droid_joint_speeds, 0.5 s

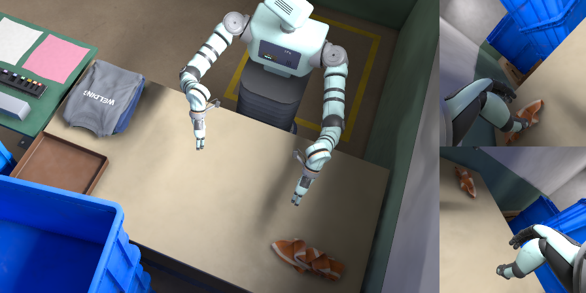R joints 70 32 -16 83 85 -118 52, 620 -152 1102, 0 0 -100, 93 38 0, 44, tips 13 11 105, 17 68 106, 4 68 105. L joints 75 32 -5 60 63 -111 45, 690 277 1104, -1 0 -100, -100 0 1, 44, tips 13 -11 104, 18 -68 105, 3 -68 105. Torso joints 258. Base. Camera 1419 178 2671, -45 -14 -88, -38 92 5

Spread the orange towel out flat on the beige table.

[0.29, 0.11, 0.02, 0.05, 0.31, -0.30, 0.27, 0.45, 0.000, 0.000, 0.000, 0.000, 0.000, 0.000, 0.000, 0.000, 0.000, 0.00, 0.02, 0.09, 0.24, 0.08, -0.21, 0.14, 0.45, 0.000, 0.000, 0.000, 0.000, 0.000, 0.000, 0.000, 0.000, 0.000, -0.090, 0.000, 0.000, 0.000]
